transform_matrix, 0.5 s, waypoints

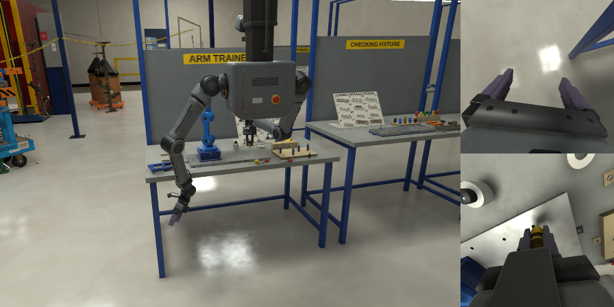R 533 -132 826, 1 -1 -100, -26 -97 1, 25. L 133 465 519, -8 46 -88, 87 -40 -28, 94. Base. Camera -1514 554 1456, 92 -24 -31, -26 -97 -2
right matrix: 0.966 -0.258 0.006 0.533 -0.258 -0.966 -0.008 -0.132 0.008 0.006 -1.000 0.826; gripper: 0.025
left matrix: 0.481 0.873 -0.077 0.133 0.794 -0.397 0.461 0.465 0.372 -0.283 -0.884 0.519; gripper: 0.094
base: 0.000 0.000 0.000

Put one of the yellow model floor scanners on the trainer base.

right matrix: 0.966 -0.259 -0.002 0.413 -0.259 -0.966 -0.005 0.028 -0.001 0.005 -1.000 0.830; gripper: 0.000
